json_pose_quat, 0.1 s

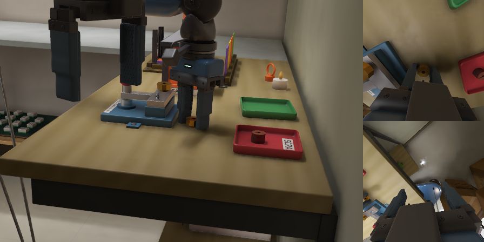R 570 -79 157, 0 0 -100, 0 -100 0, 94. L 493 256 14, 0 0 -100, 98 -18 0, 36. Camera 933 -463 280, -52 80 -31, 83 56 5
{"right": {"position": [0.570, -0.079, 0.157], "rotation": [0.000, 1.000, 0.000, 0.000], "gripper": 0.094}, "left": {"position": [0.493, 0.256, 0.014], "rotation": [0.001, -0.768, -0.641, 0.001], "gripper": 0.036}}

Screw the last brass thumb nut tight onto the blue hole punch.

{"left": {"position": [0.493, 0.256, 0.015], "gripper": 0.024}}
